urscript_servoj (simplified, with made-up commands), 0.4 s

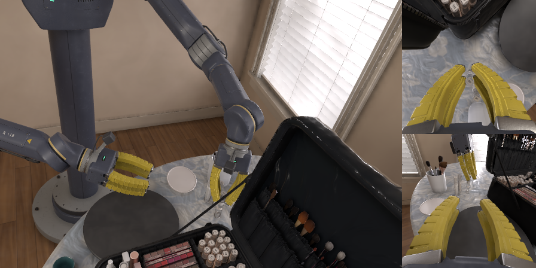R joints 34 21 -48 83 -106 27 -52, 698 22 870, 54 81 -24, 83 -55 0, 42. L joints 63 17 -55 45 -142 82 -47, 827 193 845, 27 -24 -93, -67 -74 0, 12. Camera 1238 -258 1505, -63 50 -60, 52 84 16
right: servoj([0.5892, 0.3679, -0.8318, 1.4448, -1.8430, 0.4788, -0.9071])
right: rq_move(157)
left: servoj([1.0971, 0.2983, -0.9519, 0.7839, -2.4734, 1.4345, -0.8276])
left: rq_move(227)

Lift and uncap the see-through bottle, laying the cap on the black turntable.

right: rq_move(159)
left: servoj([1.0974, 0.3383, -1.0018, 1.0031, -2.5030, 1.5234, -0.7264])
left: rq_move(255)
